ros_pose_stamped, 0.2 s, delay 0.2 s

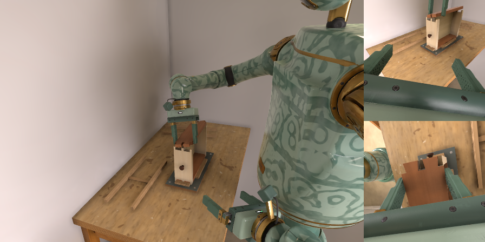R 385 -186 1033, -11 39 -91, 95 -24 -22, 69. L 254 120 1043, 54 -82 -18, -83 -49 -26, 110. Base. Camera 315 593 1477, 9 -90 -42, -100 -9 -2
right_pose: {position: {x: 0.3849, y: -0.1862, z: 1.0334}, orientation: {x: -0.783, y: -0.586, z: -0.073, w: 0.193}}
right_gripper: {position: 0.0693}
left_pose: {position: {x: 0.2542, y: 0.1201, z: 1.0427}, orientation: {x: 0.620, y: -0.454, z: 0.599, w: 0.226}}
left_gripper: {position: 0.1100}
base: {forward: 0.0000, left: 0.0000, turn_left: 0.000}

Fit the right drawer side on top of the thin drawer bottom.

right_pose: {position: {x: 0.3869, y: -0.1864, z: 1.0301}, orientation: {x: -0.780, y: -0.599, z: -0.113, w: 0.143}}
right_gripper: {position: 0.0595}
left_pose: {position: {x: 0.2541, y: 0.1201, z: 1.0428}, orientation: {x: 0.620, y: -0.454, z: 0.599, w: 0.226}}
base: {forward: 0.0000, left: 0.0001, turn_left: 0.000}
